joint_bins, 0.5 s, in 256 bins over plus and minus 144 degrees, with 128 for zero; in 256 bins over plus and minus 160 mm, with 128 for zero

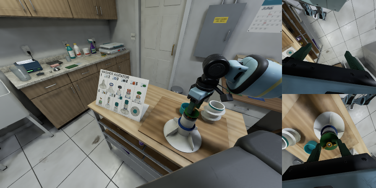R joints 111 77 -87 125 99 -99 34, 342 -361 236, 1 0 -100, -25 97 0, 54. L joints 11 123 43 127 -37 98 -126, 227 286 424, 0 0 -100, 0 100 0, 110. Torso joints 504. Base. Head -17 37. Camera 114 -26 563, 76 -24 -60, -30 -96 0

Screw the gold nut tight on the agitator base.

127 128 129 128 128 128 74 115 128 128 128 128 128 128 128 255 129 128 128 128 128 128
